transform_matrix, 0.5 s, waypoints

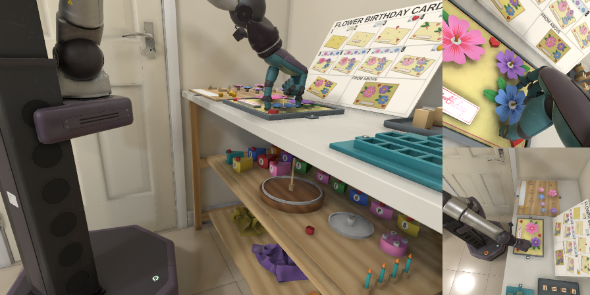R 279 -495 805, 1 0 -100, 78 -62 1, 50, tips 15 2 125, 15 92 126, 6 43 74, -10 40 65, -22 39 59. Base. Camera -352 -697 901, 81 50 -31, 52 -85 0
matrix: 0.621 0.784 0.008 0.279 0.784 -0.621 -0.001 -0.495 0.004 0.007 -1.000 0.805; gripper: 0.050; thumb: 0.015 0.002 0.125; index: 0.015 0.092 0.126; middle: 0.006 0.043 0.074; ring: -0.010 0.040 0.065; little: -0.022 0.039 0.059
base: 0.000 0.000 0.000

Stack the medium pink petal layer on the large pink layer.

matrix: 0.621 0.784 0.005 0.283 0.784 -0.621 -0.009 -0.493 -0.004 0.009 -1.000 0.831; middle: 0.006 0.043 0.073; ring: -0.010 0.040 0.066
